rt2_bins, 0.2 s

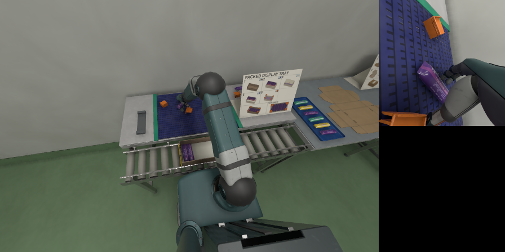R 723 118 879, 26 -32 -91, 78 63 0, 86, tips 15 -4 124, 21 97 125, 4 97 125. Base. Head -7 56. Camera 11 165 1610, 56 -7 -83, -12 -99 0

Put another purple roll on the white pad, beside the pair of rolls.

0 130 137 128 128 128 131 27 128 128 128 128 128 128 128 128 128 128 128 128 128 128
